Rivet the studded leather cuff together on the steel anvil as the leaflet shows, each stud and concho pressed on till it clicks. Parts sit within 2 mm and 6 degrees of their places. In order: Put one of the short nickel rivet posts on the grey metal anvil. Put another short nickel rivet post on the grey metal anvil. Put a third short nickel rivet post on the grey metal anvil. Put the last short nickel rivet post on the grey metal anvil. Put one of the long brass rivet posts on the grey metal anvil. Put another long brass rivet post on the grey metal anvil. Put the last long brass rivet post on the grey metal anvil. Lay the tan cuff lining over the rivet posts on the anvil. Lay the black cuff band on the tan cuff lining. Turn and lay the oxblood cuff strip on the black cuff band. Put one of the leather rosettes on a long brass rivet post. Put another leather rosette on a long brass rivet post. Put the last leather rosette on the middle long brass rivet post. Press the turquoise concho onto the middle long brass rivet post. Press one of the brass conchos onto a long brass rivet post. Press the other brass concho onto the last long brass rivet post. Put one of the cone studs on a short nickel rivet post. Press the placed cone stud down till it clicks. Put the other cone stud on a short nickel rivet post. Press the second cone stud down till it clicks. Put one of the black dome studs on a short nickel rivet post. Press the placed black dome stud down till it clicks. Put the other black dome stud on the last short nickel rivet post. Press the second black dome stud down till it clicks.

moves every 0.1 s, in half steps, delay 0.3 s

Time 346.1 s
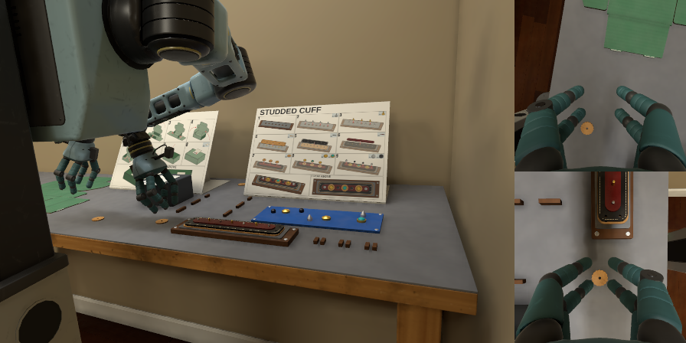C512 R436564460532594487462500407021t519482631i519518631m481518631r481482631e486488442 L366553486466594507522500598043t519530631i519470631m481470631r481530631e315479461

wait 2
R504504500
R504512500
R504522500
R503528498
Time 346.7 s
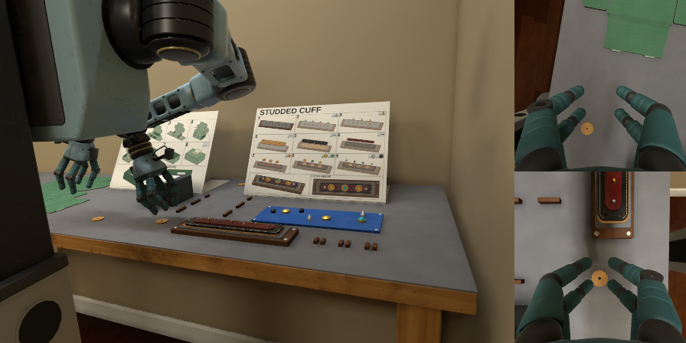C512 R436564460532594487462500407021t519482631i519518631m481518631r481482631e486488442 L366553486466594507522500598043t519530631i519470631m481470631r481530631e315479461

R502526499
R501522497
R501516497
R501512497
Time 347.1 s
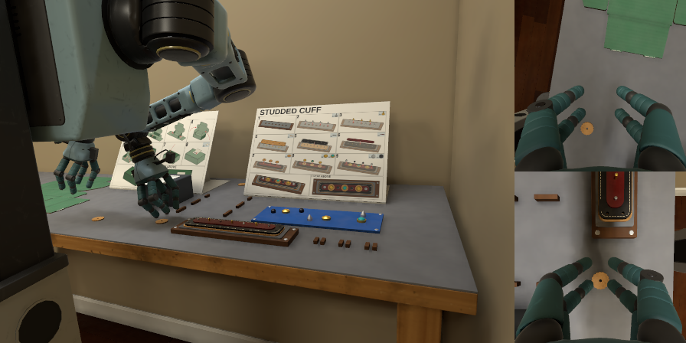C512 R436568460532594487462500407021t519482631i519518631m481518631r481482631e486490441 L366553486466594507522500598043t519530631i519470631m481470631r481530631e315479461

hold
hold
hold
hold
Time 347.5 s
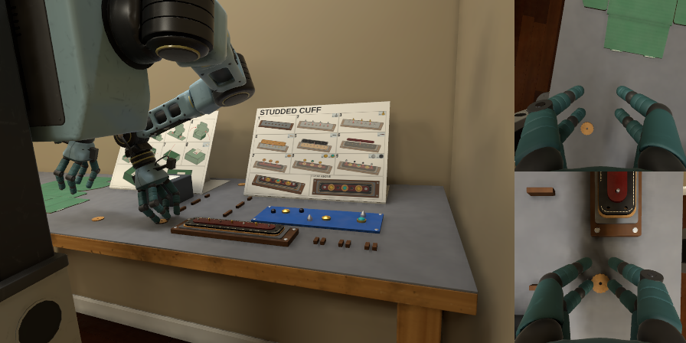C512 R436571460532594487462500407021t519482631i519518631m481518631r481482631e485491441 L366553486466594507522500598043t519530631i519470631m481470631r481530631e315479461

hold
Rt500506499i500496500m500496500r500504500
hold
Rt500505500i500496500m500495500
Rt500504500i500496500m500495500r500504500
Rt500504500i500496500m500495500r500504500
Rt500505500i500496500m500495500r500499500
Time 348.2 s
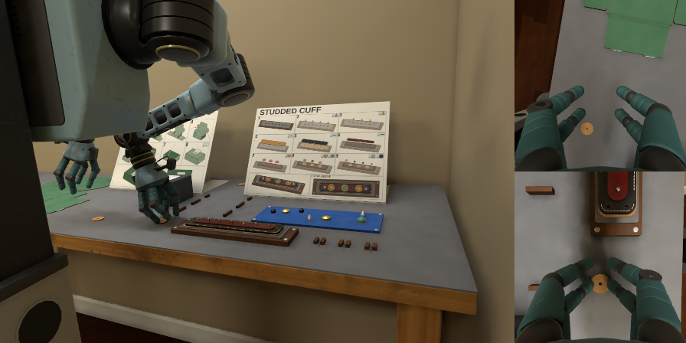C512 R436571460532594487462500407012t519487631i519515631m481516631r481485631e485491441 L366553486466594507522500598043t519530631i519470631m481470631r481530631e315479461

Rt500504500i500496500m500499500r500499500
Rt500504500i500496500m500500499
Rt500504500i500496500m500501500
Ri500496500
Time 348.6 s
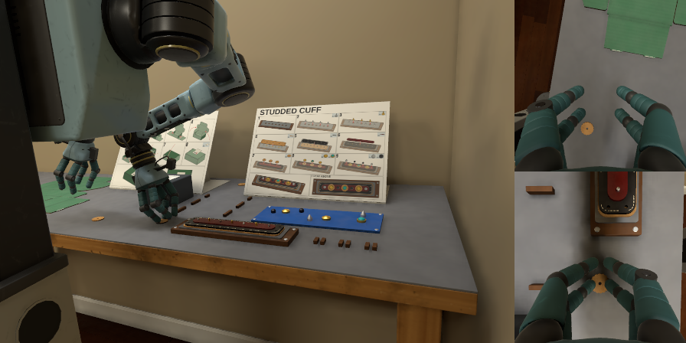C512 R436570460532594487462500407003t519492631i519511631m481514631r481484631e485491441 L366553486466594507522500598043t519530631i519470631m481470631r481530631e315479461

Rt500501500i500498500m500498500r500502500
Rt500502498i500495497m500495498r500505498
Ri500495497
Ri500496498
hold
Rr500505499
hold
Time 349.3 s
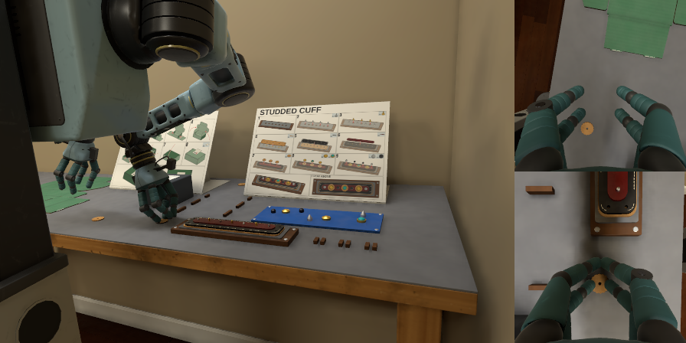C512 R436571460532594487462500407000t519494630i519507631m481514631r481485631e485491441 L366553486466594507522500598043t519530631i519470631m481470631r481530631e315479461

hold
R503498498
R503494498
R503486498
R501478497
R501468497
R502462496
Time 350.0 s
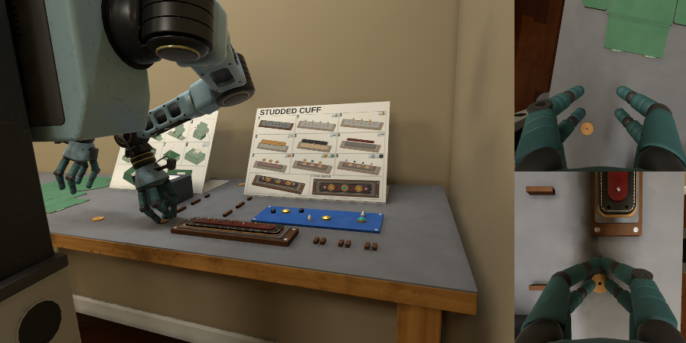C512 R436570460532594487462500407000t519494630i519507631m481514631r481485631e486491441 L366553486466594507522500598043t519530631i519470631m481470631r481530631e315479461

R510458494500502500500
R524458485
R556460468500502500500
R587464454500504500500
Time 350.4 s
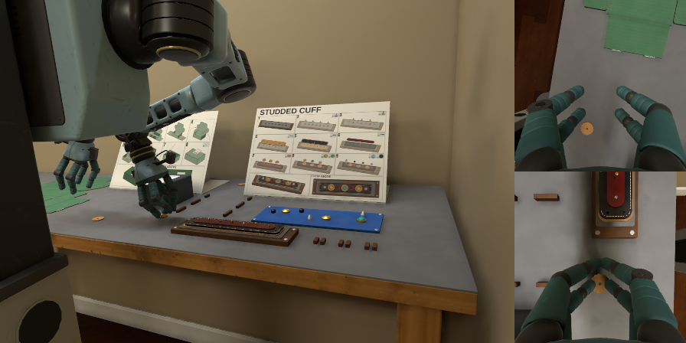C512 R436565460532594487462500407000t519494630i519507631m481514631r481485631e487488441 L366553486466594507522500598043t519530631i519470631m481470631r481530631e315479461

R610476439
R620486436500504500500
R622494432499504498500
R623498433499504498500
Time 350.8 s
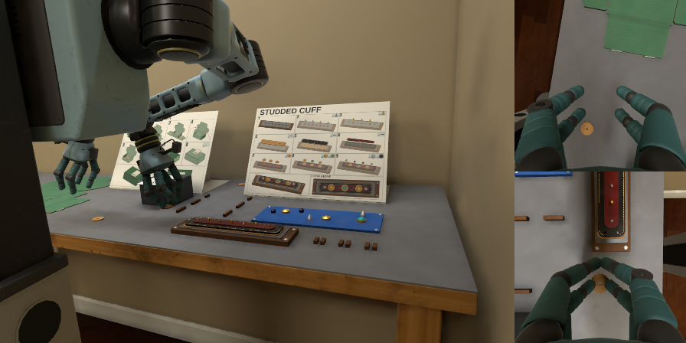C512 R446559455531594487461501408000t519494630i519507631m481514631r481485631e501484439 L366553486466594507522500598043t519530631i519470631m481470631r481530631e315479461

R622500432497504499500
R622500432497504499500
R622500432497504499500i500497498
R621502433499504498500e586478391
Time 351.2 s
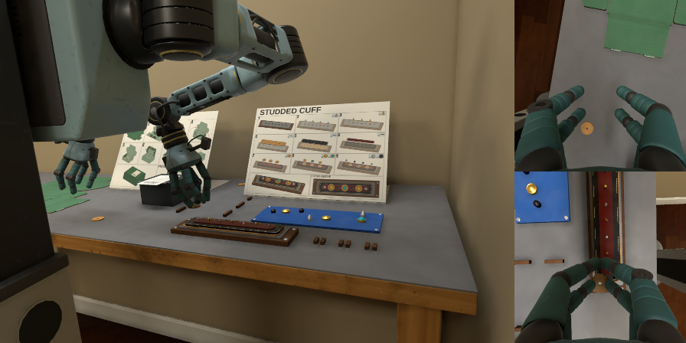C512 R466558445531594487459501409000t519494630i519507631m481514631r481485631e520480428 L366553486466594507522500598043t519530631i519470631m481470631r481530631e314479461

R612504438499504498500e570476393
R597506445499504498500i500497499e554482401
R571510459e537492423
R549512472
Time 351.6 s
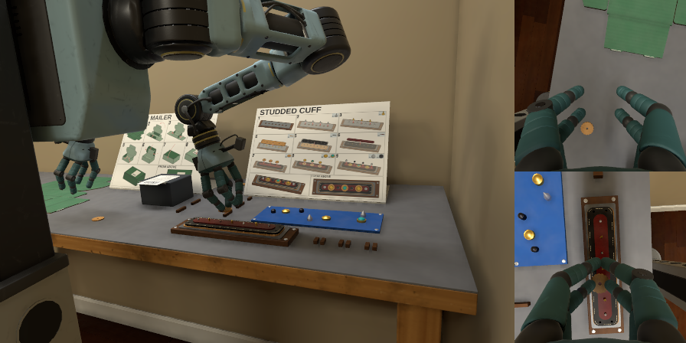C512 R486558434530594486457500410000t519495630i519508630m481514631r481485631e535477410 L366553486466594507522500598043t519530631i519470631m481470631r481530631e315479461

R526514484
R512514493
R504512495
R501508497
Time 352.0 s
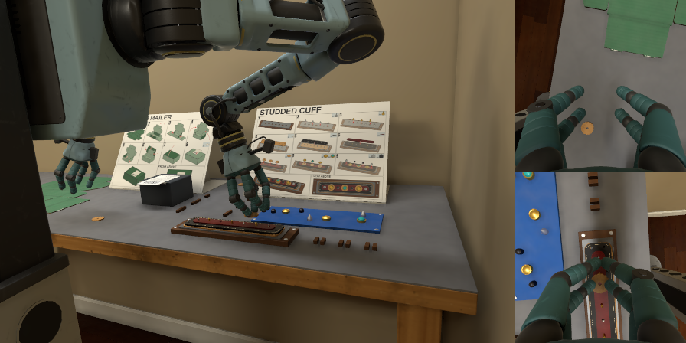C512 R497559428530594485456500410000t519495630i519508630m481514631r481485631e540476399 L366553486466594507522500598043t519530631i519470631m481470631r481530631e315479461

hold
hold
hold
hold
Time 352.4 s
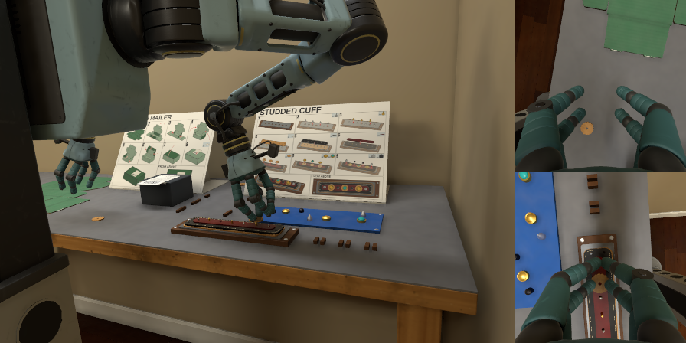C512 R498561427531594485456500410000t519495630i519508630m481514631r481485631e540477399 L366553486466594507522500598043t519530631i519470631m481470631r481530631e315479461

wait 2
R500502500500504500500
R500502500500508500500
R499504498500510500500i500496499
R501504497500510500500
R501506497
R501508497
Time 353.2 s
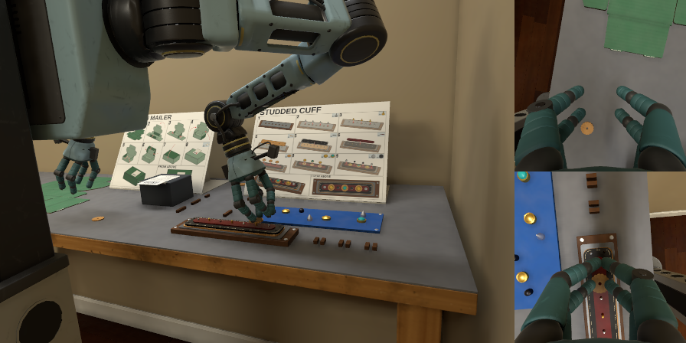C512 R498562427530594484454500411000t519495630i519508630m481514631r481485631e540477399 L366553486466594507522500598043t519530631i519470631m481470631r481530631e315479461

R499510498
R499510498
hold
Ri500497498
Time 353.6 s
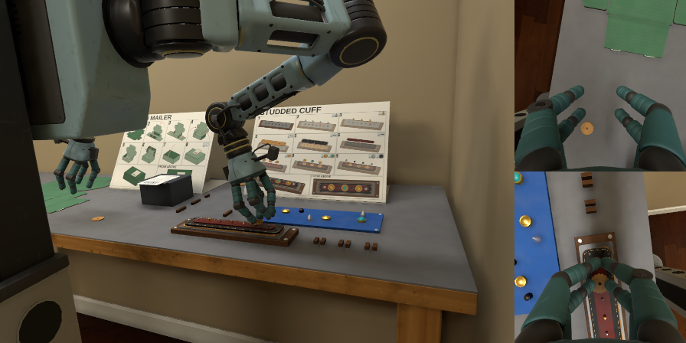C512 R498563427530594483450500413000t519495630i519508631m481514631r481485631e540478400 L366553486466594507522500598043t519530631i519470631m481470631r481530631e315479461

hold
hold
Rt500500499i500498499m500496499r500503499
Rt500493500i500505500m500501499r500500499
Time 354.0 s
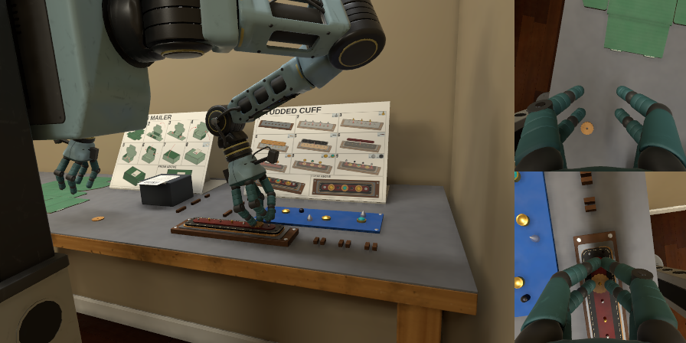C512 R498564427530594483450500413000t519495630i519508630m481514631r481485631e540478400 L366553486466594507522500598043t519530631i519470631m481470631r481530631e315479461

Rt500487501i500511501m500505500r500495500
Rt500486501i500513501m500507501r500494500
Rm500506501
hold
Ri500502500
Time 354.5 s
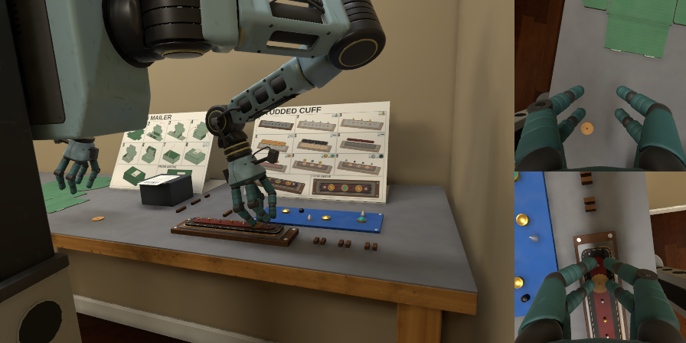C512 R498564427530594483450500413017t519483631i519516631m481517631r481482631e540478400 L366553486466594507522500598043t519530631i519470631m481470631r481530631e315479461

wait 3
R501496497 Lt500489500i500512500m500512500r500488500
R501492497 Lt500489498i500517496m500517496r500483496
R501478497 Lt500497500i500504500m500504500r500497500
R499466498 L504500495502502499500t500496501i500503501m500503501r500497501
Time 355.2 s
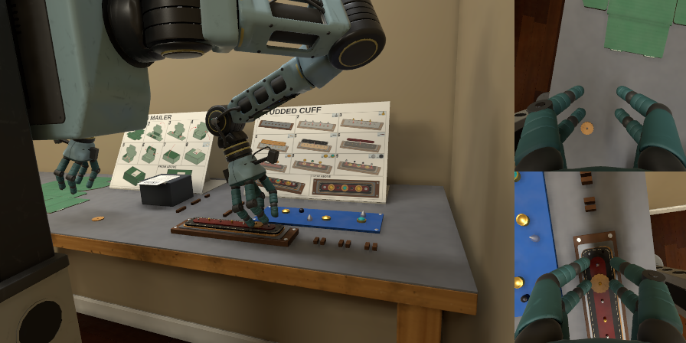C512 R498564427530594483450500413026t519479631i519521631m481521631r481479631e540478400 L366553486466594507522500598042t519529631i519471631m481471631r481529631e315479461

R501454502 L522500482502508499500t500484494i500523490m500523490r500478491
R505446511500496500500 L543502464500516500500t500497501i500502501m500502501r500498501
R518434536501486502500 L565518446500524500500t500488495i500519491m500519491r500481492
R532426567500474504500 L576536437500528500500t500507503i500489504m500489504r500510504
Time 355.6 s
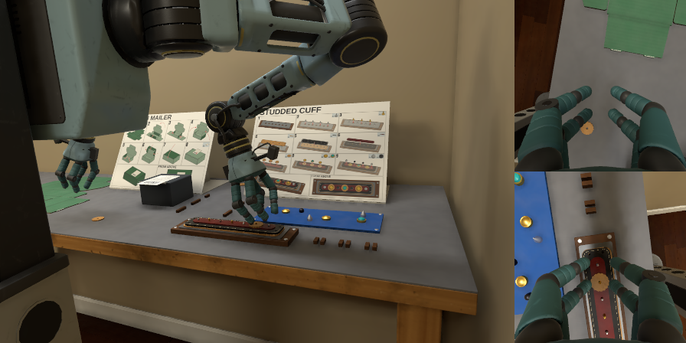C512 R498559427530594483450500413026t519479631i519521631m481521631r481479631e540476398 L367553485467594508523500597013t519516630i519486629m481486630r481515629e315479462

R545438597501462506500 L560548449499522498500t500506502
R552458616501454506500e491470520 L537550468499514498500m500489504
R554478626501450506500 L515540486i500494502
R555490631501448506500 L503528493
